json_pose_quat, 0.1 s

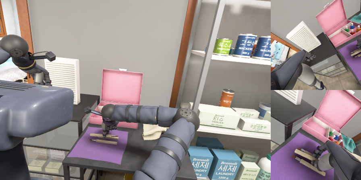R 536 -120 41, 2 14 -99, 99 -14 0, 7, tips 14 35 125, 24 57 126, 6 58 125, -10 42 56, -22 41 51. L 483 147 287, 0 0 -100, -100 0 0, 96, tips 15 12 123, 21 -106 124, 4 -106 125, -13 -107 122, -28 -104 102. Base. Camera -154 -187 545, 94 -10 -33, -7 -99 9
{"right": {"position": [0.536, -0.120, 0.041], "rotation": [0.047, -0.754, -0.654, -0.051], "gripper": 0.007, "thumb": [0.014, 0.035, 0.125], "index": [0.024, 0.057, 0.126], "middle": [0.006, 0.058, 0.125], "ring": [-0.010, 0.042, 0.056], "little": [-0.022, 0.041, 0.051]}, "left": {"position": [0.483, 0.147, 0.287], "rotation": [0.001, 0.707, -0.707, 0.000], "gripper": 0.096, "thumb": [0.015, 0.012, 0.123], "index": [0.021, -0.106, 0.124], "middle": [0.004, -0.106, 0.125], "ring": [-0.013, -0.107, 0.122], "little": [-0.028, -0.104, 0.102]}, "base": [0.000, 0.000, 0.000]}

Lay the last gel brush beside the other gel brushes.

{"right": {"position": [0.536, -0.120, 0.035], "rotation": [0.047, -0.754, -0.653, -0.051], "gripper": 0.000, "thumb": [0.017, 0.050, 0.119], "index": [0.022, 0.049, 0.123], "middle": [0.006, 0.052, 0.122], "ring": [-0.010, 0.042, 0.057], "little": [-0.021, 0.041, 0.052]}}
